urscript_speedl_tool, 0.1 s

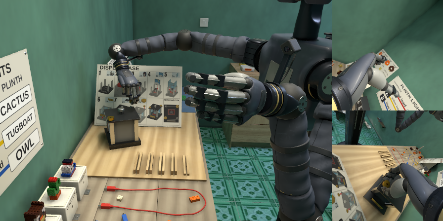R -135 434 1100, 1 100 -1, 56 -1 -83, 17, tips 15 29 124, 24 61 125, 6 62 125, -10 43 56, -22 42 51. L 47 127 419, -99 -14 9, 6 21 97, 96, tips 15 12 123, 21 -106 124, 4 -106 125, -13 -107 122, -28 -104 102. Base. Camera 608, 1 40 92, 100 -3 0

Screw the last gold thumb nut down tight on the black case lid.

speedl(in_tool([-0.014, -0.016, 0.017, 0.00, 0.00, 0.00]), a=5) # right
rq_move(248) # right
set_thumb([-0.001, -0.013, 0.005]) # right
set_index([0.000, 0.000, 0.000]) # right
set_middle([0.000, 0.000, 0.000]) # right
set_ring([0.000, 0.000, 0.000]) # right
set_little([0.000, 0.000, 0.000]) # right
speedl(in_tool([0.000, 0.000, 0.000, 0.00, 0.00, 0.00]), a=5) # left
rq_move(0) # left
set_thumb([0.000, 0.000, 0.000]) # left
set_index([0.000, 0.000, 0.000]) # left
set_middle([0.000, 0.000, 0.000]) # left
set_ring([0.000, 0.000, 0.000]) # left
set_little([0.000, 0.000, 0.000]) # left
set_base([0.000, 0.000, 0.00])
